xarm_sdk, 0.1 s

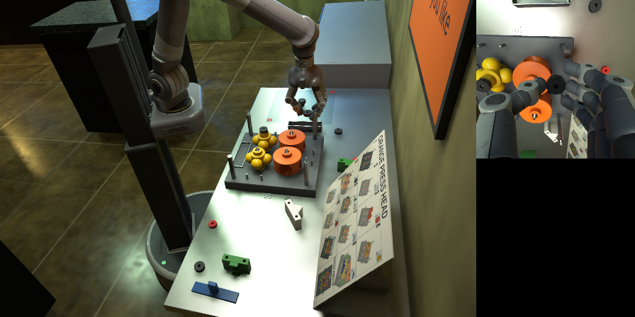R 531 -179 195, 4 -1 -100, 91 -41 4, 28, tips 0 -26 176, 30 20 177, 0 25 178, -30 20 177. Base. Camera 252 -1197 863, 1 78 -63, 98 -12 -14
arm.set_servo_cartesian([531.0, -179.4, 195.4, 177.9, -0.6, 65.8])
arm.set_gripper_position(158)
arm.move_thumb(0.0, -26.2, 175.7)
arm.move_index(30.3, 20.0, 177.3)
arm.move_middle(0.0, 25.4, 178.0)
arm.move_ring(-30.3, 20.1, 177.3)
base.move(0.0, 0.0, 0.0)

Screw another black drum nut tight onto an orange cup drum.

arm.set_servo_cartesian([489.2, -186.8, 188.3, 177.9, -0.6, 82.8])
arm.set_gripper_position(75)
arm.move_thumb(0.0, -24.1, 174.7)
arm.move_index(30.3, 21.0, 177.3)
arm.move_middle(0.0, 20.8, 177.4)
arm.move_ring(-30.3, 19.9, 177.3)
base.move(0.1, 0.0, 0.0)
